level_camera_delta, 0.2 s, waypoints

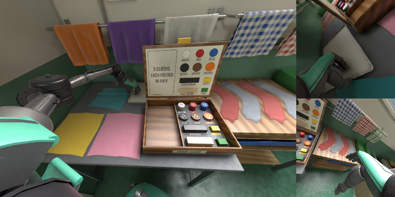R 490 152 60, 0 100 0, 43 0 90, 96, tips 15 -12 123, 21 106 124, 4 106 125, -13 107 122, -28 104 102. L -141 471 582, -12 98 14, -99 -11 -5, 31, tips 14 -19 124, 21 -62 124, 4 -68 125, -13 -62 122, -28 -64 109. Base. Head 26 35. Camera 492, -4 67 74, 100 6 0

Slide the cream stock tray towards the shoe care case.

R500500501 L519504498500500500498t500496500i500495500m500499500r500499500l500499500 B500500500
